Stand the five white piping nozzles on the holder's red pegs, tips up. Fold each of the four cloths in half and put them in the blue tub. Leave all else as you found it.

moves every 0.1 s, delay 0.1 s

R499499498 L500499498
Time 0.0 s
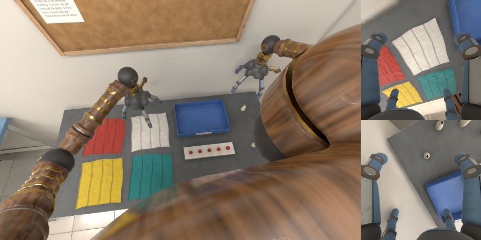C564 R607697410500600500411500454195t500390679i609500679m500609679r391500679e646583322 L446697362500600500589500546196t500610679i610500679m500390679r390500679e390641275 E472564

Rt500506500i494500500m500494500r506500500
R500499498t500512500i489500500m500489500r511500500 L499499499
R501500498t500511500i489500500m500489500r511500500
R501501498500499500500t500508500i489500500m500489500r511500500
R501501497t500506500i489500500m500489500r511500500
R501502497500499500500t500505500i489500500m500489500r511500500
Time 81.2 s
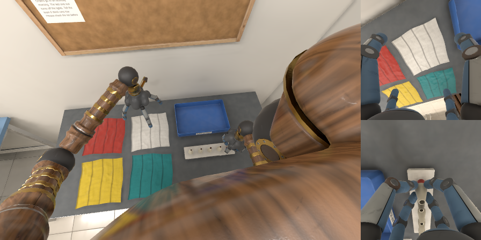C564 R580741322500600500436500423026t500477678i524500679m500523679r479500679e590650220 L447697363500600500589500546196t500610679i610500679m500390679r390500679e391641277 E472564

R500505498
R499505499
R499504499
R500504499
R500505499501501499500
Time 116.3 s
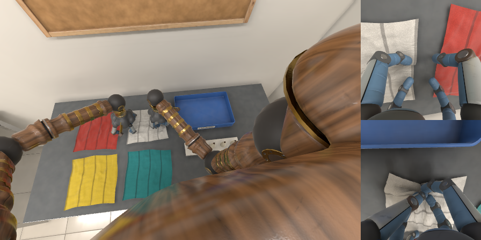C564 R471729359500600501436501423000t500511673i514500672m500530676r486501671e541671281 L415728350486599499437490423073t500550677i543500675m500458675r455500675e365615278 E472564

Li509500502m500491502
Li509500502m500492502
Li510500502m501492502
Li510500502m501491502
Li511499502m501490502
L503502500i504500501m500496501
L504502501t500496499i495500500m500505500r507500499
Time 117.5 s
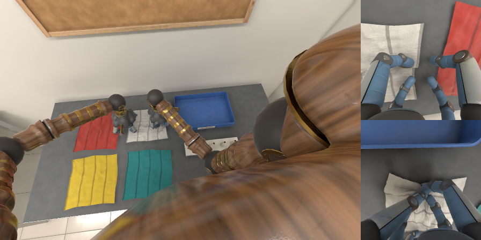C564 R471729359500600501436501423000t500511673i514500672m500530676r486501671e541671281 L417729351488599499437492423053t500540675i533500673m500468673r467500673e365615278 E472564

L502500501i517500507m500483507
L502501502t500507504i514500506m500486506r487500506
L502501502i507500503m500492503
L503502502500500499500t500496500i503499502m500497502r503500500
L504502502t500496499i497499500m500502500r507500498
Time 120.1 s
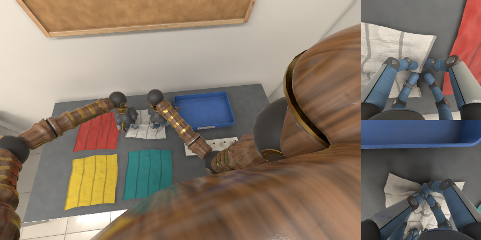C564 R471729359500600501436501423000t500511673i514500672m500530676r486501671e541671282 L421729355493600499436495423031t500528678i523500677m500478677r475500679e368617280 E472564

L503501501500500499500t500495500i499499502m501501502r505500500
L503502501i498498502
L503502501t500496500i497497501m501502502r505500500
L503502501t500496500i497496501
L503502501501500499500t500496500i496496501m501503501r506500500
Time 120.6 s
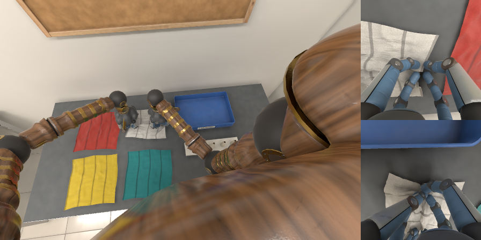C564 R471729359500600501436501423000t500511673i514500672m500530676r486501671e541671282 L422729356494600499436496423021t500522679i519504678m499482678r480500679e368617280 E472564

L502501500t500495501i496496501m501503501r506500500
Lt500495500i495496500m502503500r506500499
Lt500495500i494496500m502504500r506500499
Lt500494499i494496499m501505500r506500499
Lt500495500i494496500r506500500
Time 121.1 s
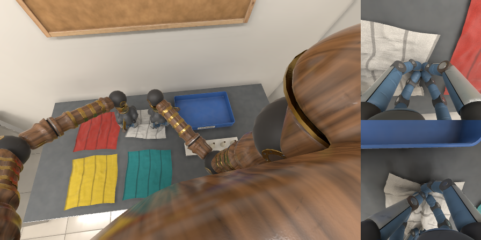C564 R471729359500600501436501423000t500511673i514500672m500530676r486501671e541671282 L422729356495600500436497423009t500515679i514504679m500487679r487500679e368618280 E472564

Lt500494499i499496499m500506499r507500499
Lt500494499m500508500r509500500
L500502500t500493499m500509501r510500499
L500501499500500501500t500495498i495496498m500505497r509500498
Lt500488493i483497491m499516489r520500490
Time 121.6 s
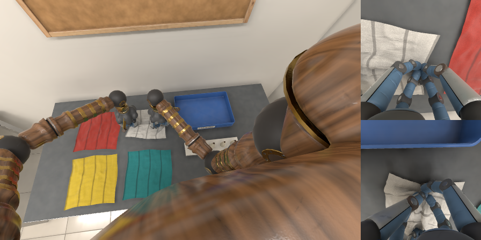C564 R471729359500600501436501423000t500511673i514500672m500530676r486501671e541671282 L422728357495600500436497423002t500511681i516503680m501490682r491500683e368617280 E472564

Lt500480487i472498484m499528480r533500481
Lt500476484i467498478m499535475r540500474
L501501499
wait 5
L501502499
hold
hold
R501499500 L500500499
R501497500 L500499499
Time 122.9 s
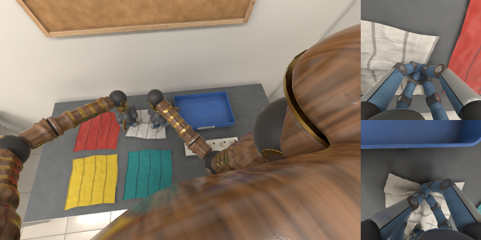C564 R471729359500600501436501423000t500511673i514500672m500530676r486501671e541671282 L422728356495600500436496423000t500509679i511502679m501490681r492499683e368617280 E472564

R501494499 L500496499500500499500
R501492499 L501492499
R500490499 L501490499500500498500
R500489499 L501490499
R501489499 L500489500500500499500
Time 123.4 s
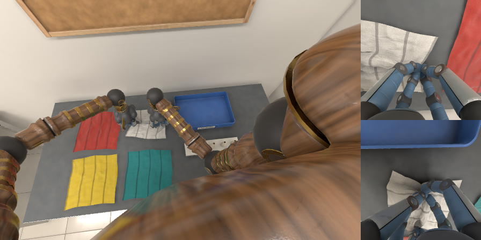C564 R471725358500600501436501423000t500511673i514499672m500530676r486501671e541671282 L422725356497600500436498423000t500509679i511501679m501490681r492499683e367616279 E472564

R501490500 L500489500500500498500
R501490500499500500500 L500489499
R501490499 L501490499500500499500
R501492499 L501492499500500499500
R501495499 L501494499500500499500
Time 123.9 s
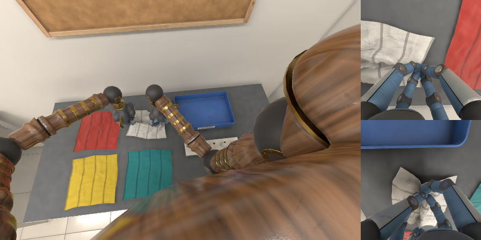C564 R471720358500600500436500423000t500511673i514499672m500530676r486501671e540671282 L422720356499600500436499423000t500509679i511501679m501490681r492499683e364615277 E472564

R500497500
hold
R501500499
hold
hold
hold
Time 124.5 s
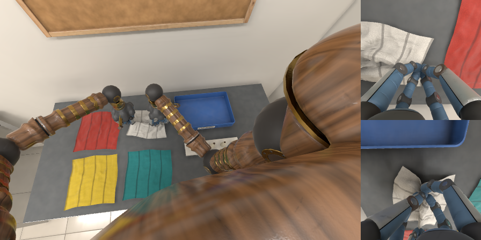C564 R471719358500600500436500423000t500511673i514499672m500530676r486501671e540671283 L422719356500600500436500423000t500509679i511501679m501490681r492499683e364614277 E472564

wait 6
Re495500499
hold
hold
hold
hold
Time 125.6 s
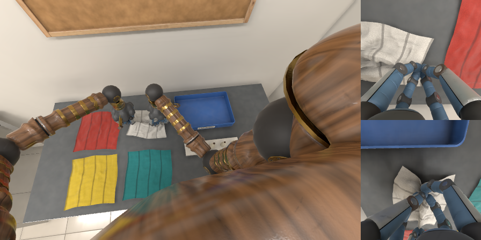C564 R471719358500600500436500423000t500511673i514499672m500530676r486501671e539671282 L422719356500600500436500423000t500509679i511501679m501490681r492499683e364614277 E472564

Re495499499
hold
hold
hold
Re494500498
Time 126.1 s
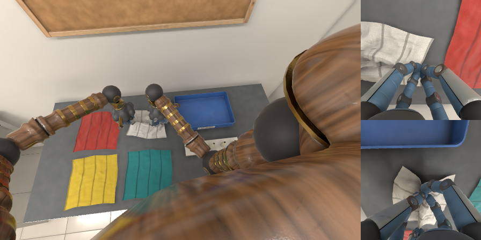C564 R471719358500600500436500423000t500511673i514499672m500530676r486501671e538671282 L422719356500600500436500423000t500509679i511501679m501490681r492499683e364614277 E472564

hold
hold
hold
Re493499497
hold
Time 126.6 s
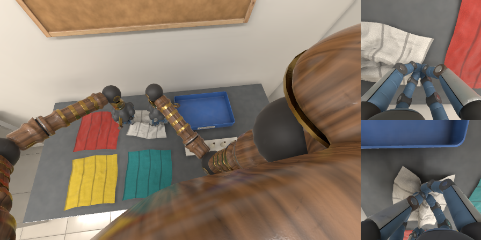C564 R471719359500600500436500423000t500511673i514499672m500530676r486501671e538671281 L422719356500600500436500423000t500509679i511501679m501490681r492499683e364614277 E472564

hold
Re491500496
hold
Re490499495
hold
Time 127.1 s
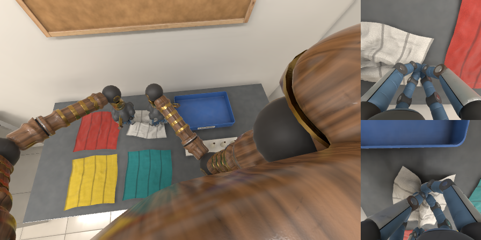C564 R471719358500600500436500423000t500511673i514499672m500530676r486501671e536671279 L422719356500600500436500423000t500509679i511501679m501490681r492499683e364614277 E472564

Re489498493
Re486498492
Re485498491
Re485498491
Re483497489
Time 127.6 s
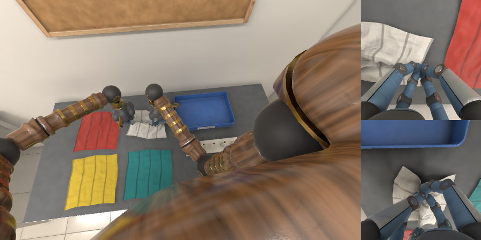C564 R471719359500600500436500423000t500511673i514499672m500530676r486501671e532671277 L422719356500600500436500423000t500509679i511501679m501490681r492499683e364614277 E472564

Re480497488
Re478496487
Re477495487
Re476494487
Re476493487
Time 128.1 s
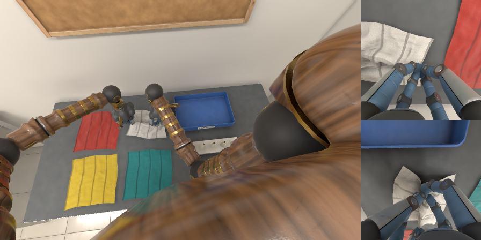C564 R471719359500600500436500423000t500511673i514499672m500530676r486501671e523669270 L422719356500600500436500423000t500509679i511501679m501490681r492499683e364614277 E472564

R501499499e475492488
Re475491488
Re474490489
Re474489490
Re475489491
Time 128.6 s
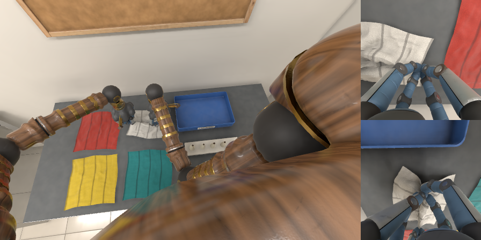C564 R471719359500600500436500423000t500511673i514499672m500530676r486501671e511665263 L422719356500600500436500423000t500509679i511501679m501490681r492499683e364614277 E472564

Re475488492
Re474487492 L501499500
Re474486493
Re474486494
Re475485495
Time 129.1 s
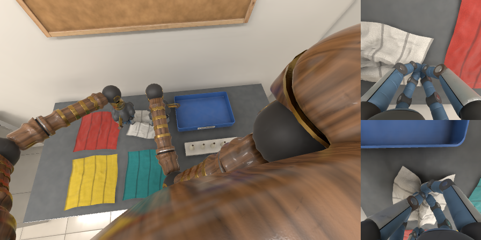C564 R471719359500600500436500423000t500511673i514499672m500530676r486501671e497658258 L422719356500600500436500423000t500509679i511501679m501490681r492499683e364614277 E472564

Re475484496
Re475483497
Re475482498
Re475481499
R501498500e480484500 L501498499
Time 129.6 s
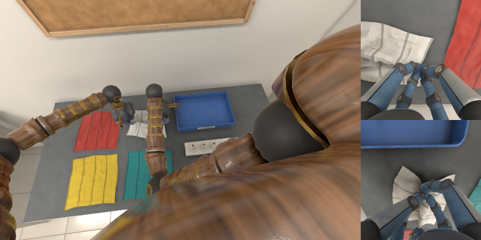C564 R471719359500600500436500423000t500511673i514499672m500530676r486501671e484649255 L422719356500600500436500423000t500509679i511501679m501490681r492499683e364614277 E472564

R501496500e489492501 L501496499
R502494499 L501493499
R502491499 L502490499
R501486499 L502486499e496492502
R501483500 L502483498e495490502
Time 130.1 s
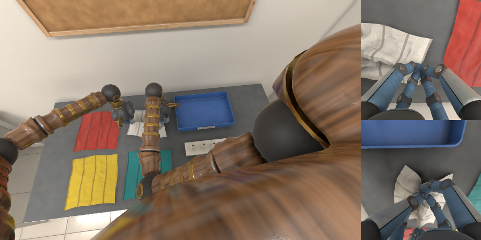C564 R471716358500600500436500423000t500511673i514499672m500530676r486501671e479645254 L423716356500600500436500423000t500509679i511501679m501490681r492499683e363613277 E472564

R501480500 L501480498e495490501
R501479500 L501479499e495491500
R501479499 L502479498e495491501
R501479499e490492503 L502479498e495491501
R502478500e485487504 L502478499e495490501
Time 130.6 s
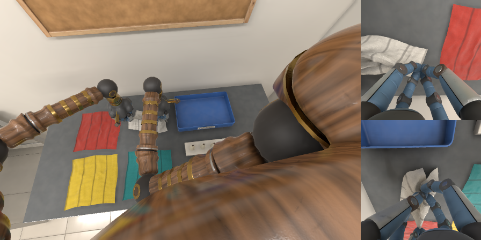C564 R471706359500600500436500423000t500511673i514499672m500530676r486501671e476643254 L423706355500600500436500423000t500509679i511501679m501490681r492499683e360608277 E472564

R501479500e487488504 L502478498500500500500
R502479500e492493505 L502478498
R501479499e494495505 L502479499
R502481499e494495505 L503481498
R501485500 L502484498
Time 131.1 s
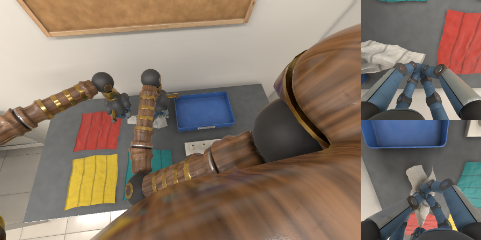C564 R471694359500600500436500423000t500511673i514499672m500530676r486501671e471638255 L423695355500600500436500423000t500509679i511501679m501490681r492499683e357602277 E472564

R501489500 L501488499
R502492500 L501492499
R501495499 L501495499
R501498499
hold
